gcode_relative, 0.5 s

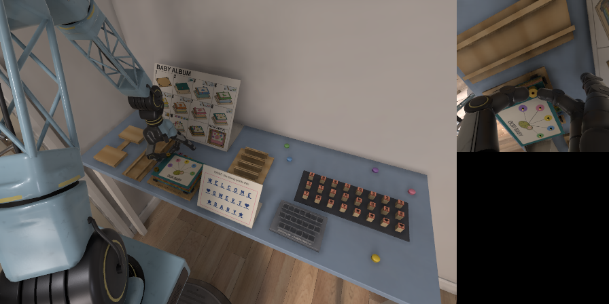R 563 197 848, 2 -2 -100, 85 -53 3, 13, tips 0 -19 158, 30 99 175, 0 17 160, -30 100 174. Base. Camera 51 -281 1540, 63 26 -73, 34 -94 -4

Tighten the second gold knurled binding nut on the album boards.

G91 G1 X-0.2 Y-0.4 Z-0.3 A0.2 B0.1 C17.4 S17.4
M100 (thumb) 0.0 -4.6 0.8
M100 (index) 0.0 3.1 -1.6
M100 (middle) 0.0 6.4 1.8
M100 (ring) 0.0 1.0 -0.8
